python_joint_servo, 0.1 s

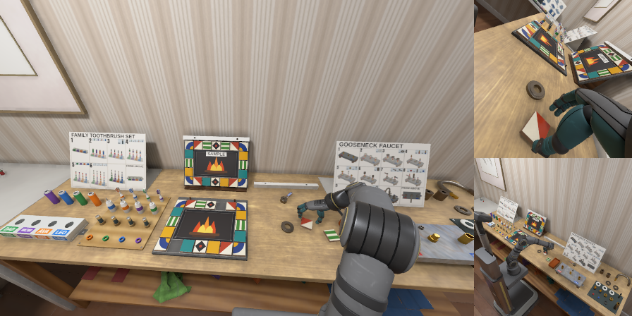R joints 18 26 -15 98 47 72 -120, 454 -106 43, 1 2 -100, 39 92 2, 53, tips 13 6 105, 18 72 106, 3 72 105. Torso joints 363. Base. Camera 28 164 615, 83 6 -55, 7 -100 0
arm.servo_j([0.319, 0.445, -0.255, 1.706, 0.815, 1.257, -2.092])
arm.gripper.move(0.053)
arm.move_thumb(0.013, 0.006, 0.105)
arm.move_index(0.018, 0.072, 0.106)
arm.move_middle(0.003, 0.072, 0.105)
torso.move(0.363)
base.move(0.000, 0.000, 0.000)

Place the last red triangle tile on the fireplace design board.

arm.servo_j([0.320, 0.450, -0.254, 1.710, 0.818, 1.251, -2.099])
arm.move_index(0.018, 0.073, 0.106)
